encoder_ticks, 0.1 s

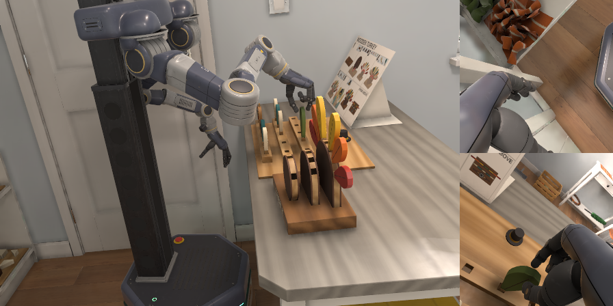R joints 22 70 -82 105 35 -87 67, 492 -10 905, 6 1 -100, 99 15 6, 12, tips 15 27 124, 15 64 126, 6 43 74, -10 40 66, -21 39 60. L joints -5 -44 36 94 38 -50 -44, 92 360 562, -42 0 -91, -91 0 42, 96, tips 15 12 123, 21 -106 124, 4 -106 125, -13 -107 122, -28 -104 102. Torso joints 519. Base. Camera 470 -1275 1310, -17 90 -40, 99 13 -11
2302,2844,1118,3242,2442,1056,2810,12,15,27,124,15,64,126,6,43,74,-10,40,66,-21,39,60,1992,1545,2458,3120,2482,1478,1551,96,15,12,123,21,-106,124,4,-106,125,-13,-107,122,-28,-104,102,519,0,0,2048

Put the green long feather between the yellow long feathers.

2306,2838,1098,3238,2432,1071,2818,6,15,30,125,15,58,126,6,43,74,-10,40,66,-22,39,60,1992,1544,2458,3121,2483,1477,1551,96,15,12,123,21,-106,124,4,-106,125,-13,-107,122,-28,-104,102,519,0,0,2048
